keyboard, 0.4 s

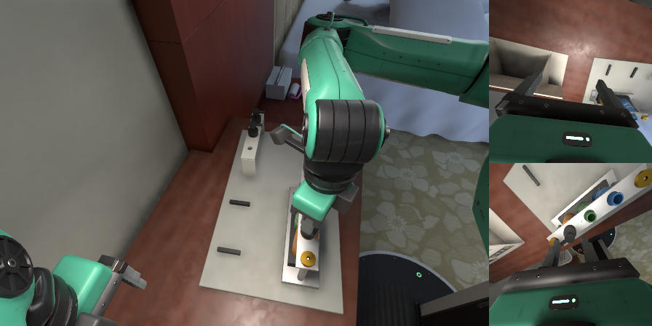R 96 411 202, 0 100 -1, 61 1 79, 42. L -191 353 25, 0 100 0, 26 0 97, 110. Camera 1414, -6 78 63, 100 7 0

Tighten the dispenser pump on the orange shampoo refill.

R> q47
